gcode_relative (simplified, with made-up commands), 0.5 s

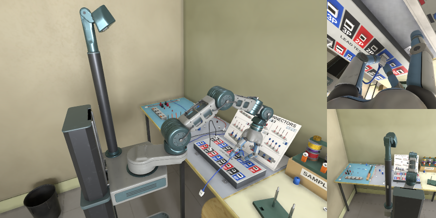R 615 -88 75, -36 -3 -93, 6 -100 1, 16, tips 0 -17 158, 103 0 153, 0 18 159, -104 0 153. Base. Camera -63 -686 731, 31 86 -40, 93 -36 -5

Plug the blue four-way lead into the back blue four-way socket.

G91 G1 X3.8 Y0.7 Z0.3 A0.5 B0.1 C0.0 S1.4
